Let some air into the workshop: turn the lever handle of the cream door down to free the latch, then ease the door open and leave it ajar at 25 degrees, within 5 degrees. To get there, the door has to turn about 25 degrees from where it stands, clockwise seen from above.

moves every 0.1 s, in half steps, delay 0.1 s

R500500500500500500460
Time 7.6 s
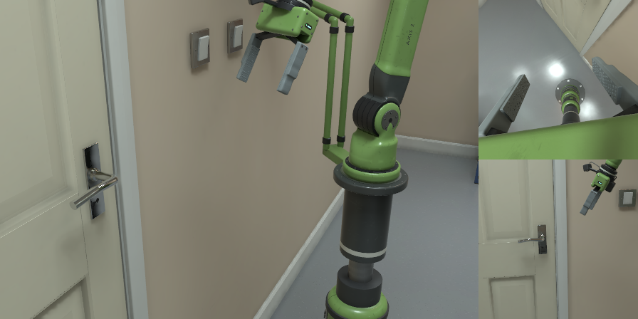C523 R510565491463588470437500577104

R484508492506498501460
R459520480514494502460
R435534470522490504500
R418542465527488507460
R410544463527486510463
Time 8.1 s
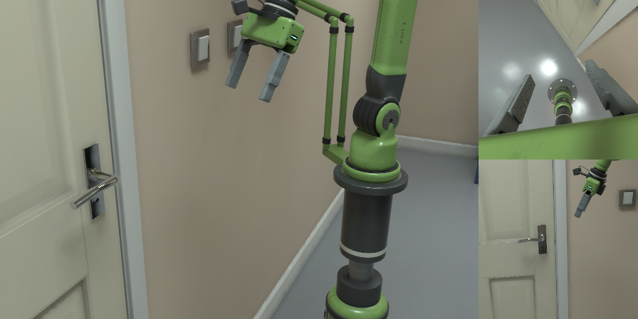C523 R501570487463590478433490574075

R409544462526486513500
R407544463525488514500
R407546463525488514500
R407546463523488515500
R407546463522488517500
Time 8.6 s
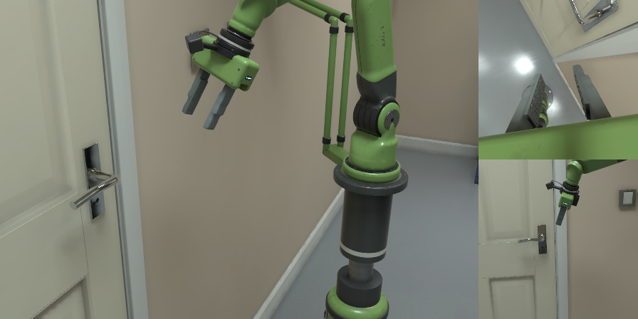C523 R478582477455589495428467561045

R407546466520488518500
R406548469520488518500
R407552470517488517500
R407554473517486517500
R412554479517488517500
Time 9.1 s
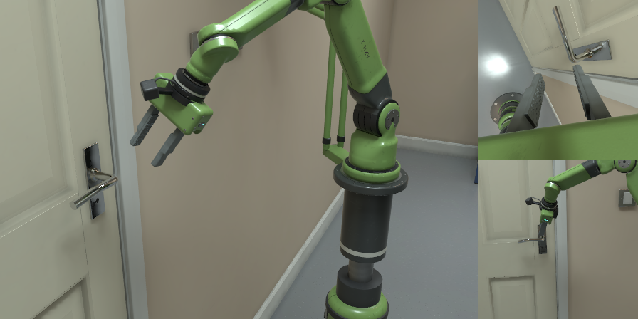C523 R457593469444583504428449547045

R415556484516488516500
R424554490514490512500
R436548496510492510500
R448542503506496508500
R461536503503498505500
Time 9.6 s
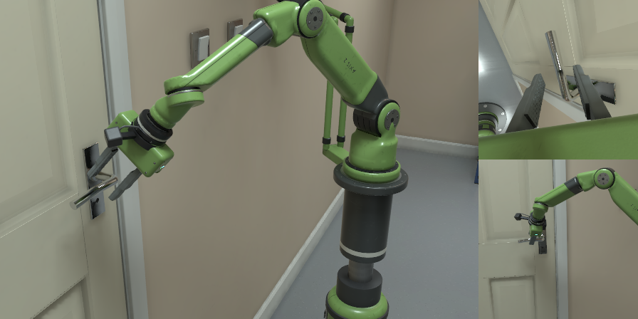C523 R436608466434575509431435532045

R472528503
R480520502
R488510504
hold
R500500500
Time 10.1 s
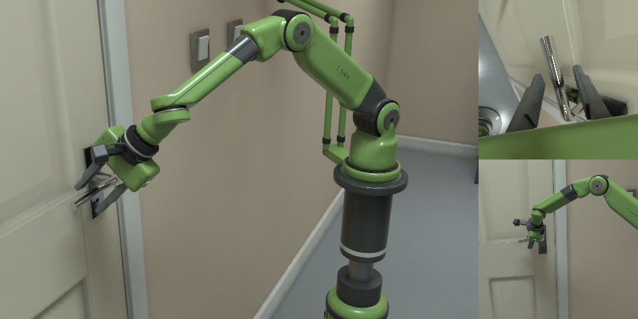C523 R431613466433574509432434532045

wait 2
R500500500500500500460
R500500500500500500460
R500500500500500500460
R500500500500500500460
hold
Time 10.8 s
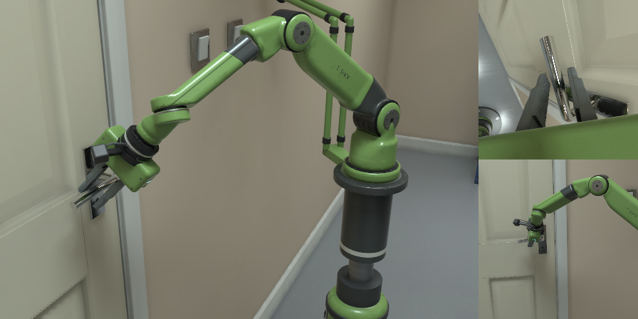C523 R431613466433574509432434532023

hold
hold
hold
R500502500502500499500
R501506502509500496500
R501512504519500492500
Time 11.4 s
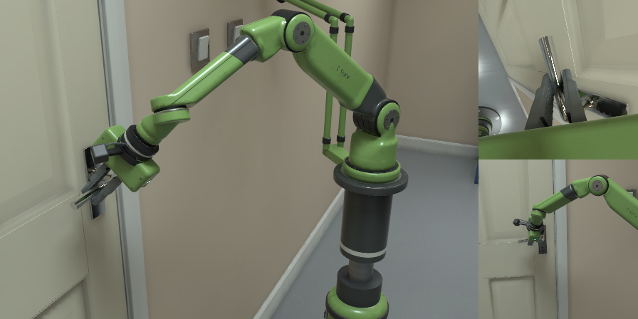C523 R431613466433574510432434531016

R503518508528500487500
R503520510531500485500
R504520512533500484500
R505520514534500483500
R506520515534500483500
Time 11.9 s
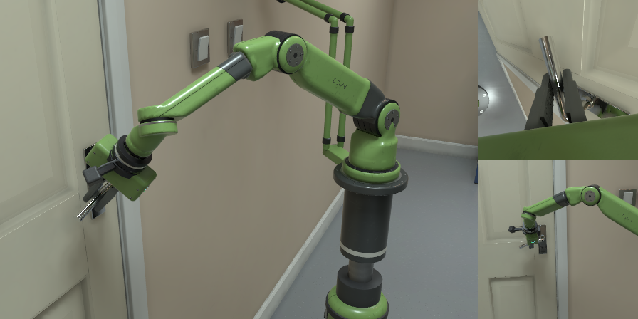C523 R432617468442576529424437515016

R506518515533500484500
R507518517533498484500
R507516517533498484500
R508514514525500487500
R509508509517500493500
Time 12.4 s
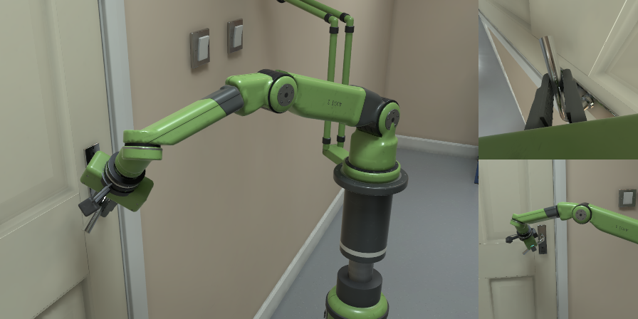C523 R434621472452572550416446498016

R520506498509504496500
R537504486503506498500
R555502471499510498500
R571502459499514498500
R584500445494516502500
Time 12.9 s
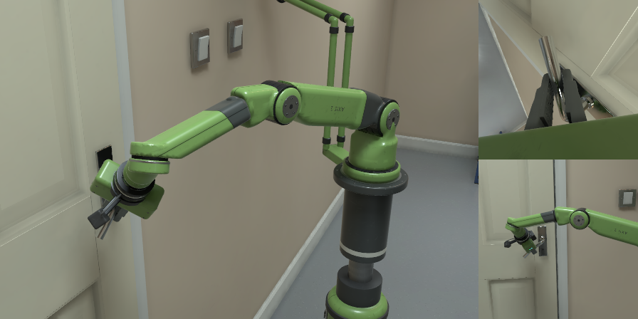C523 R442622468457570556415448500016

R590496433487518506500
R587494426479518512500
R581490420474518516500
R577488418472518520500
R576486414473518521500
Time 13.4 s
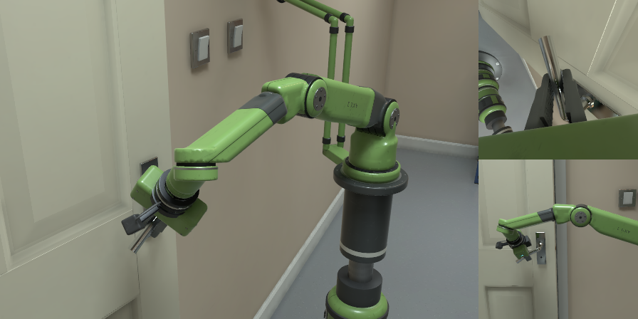C523 R462620451458574552422441521016

R573486413473518521500
R567486415475516523500
R559484421475514523500
R551484430477512523500
R538484443479512522500
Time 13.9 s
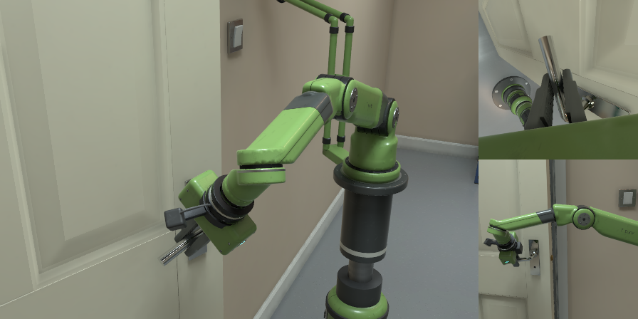C523 R479616430450576542439435546016

R529486455484508519500
R520490469488506514500
R512494479491504509500
R507498490
R502500496
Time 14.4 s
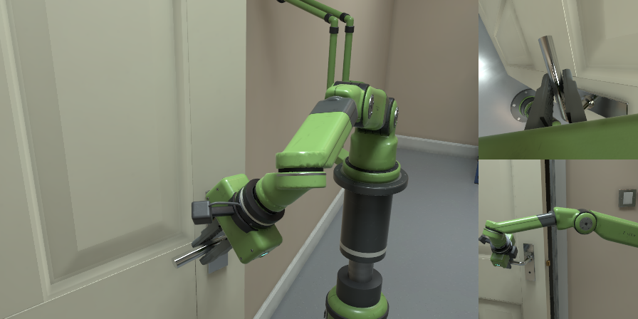C523 R485613421443574537451434557016

hold
hold
R500500500500500500530
hold
hold
hold
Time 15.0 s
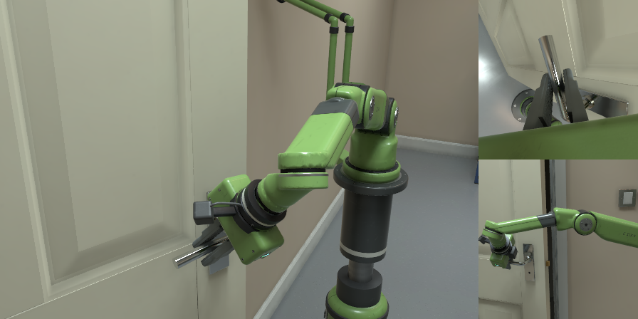C523 R485613421443574537452434558023

hold
hold
R502496499500498500500
R510486493498496501500
R522470482496494501500
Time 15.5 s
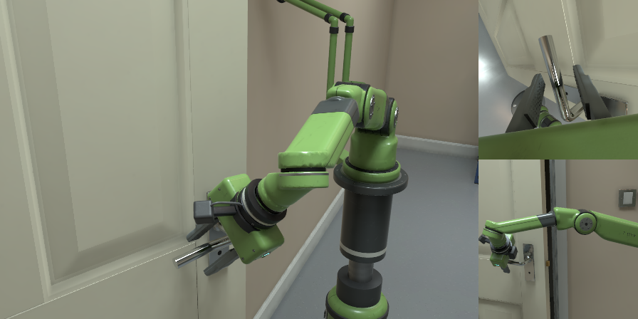C523 R485613421443574536451434557046

R536452472492492503500
R546438465491488504500
R554428459486486505500
R553426457485486503500
R548434461485488503500
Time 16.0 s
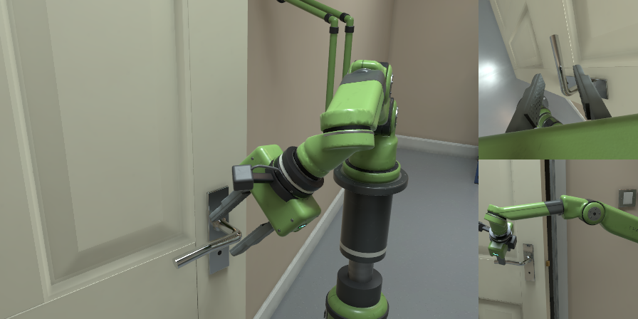C523 R494601414438574526448437558046

R542446465488490504500
R531460475491494504500
R520474483492496503500
R509486491
hold
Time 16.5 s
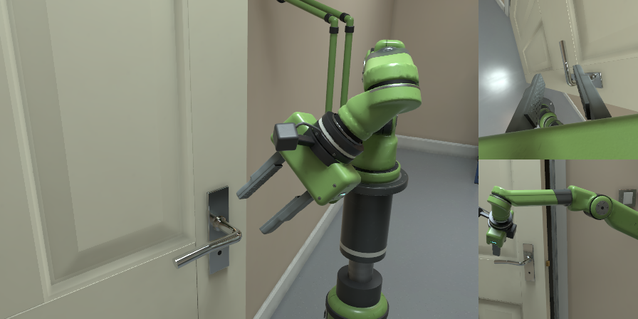C523 R504588406435574513446441560046

hold
hold
hold
hold
hold
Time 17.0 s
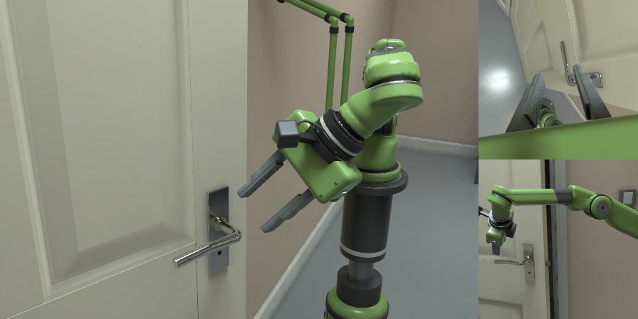C523 R504588406435574513446442560046

hold
hold
hold
hold
hold
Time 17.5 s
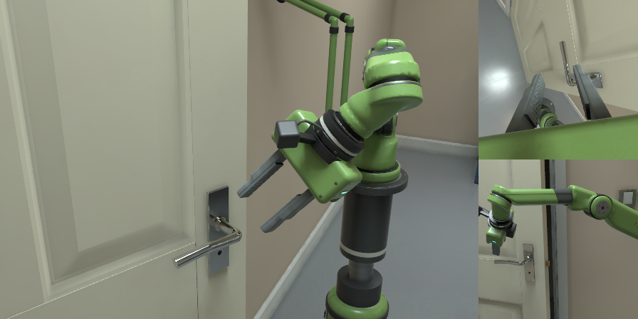C523 R504588406435574513446442560046

done
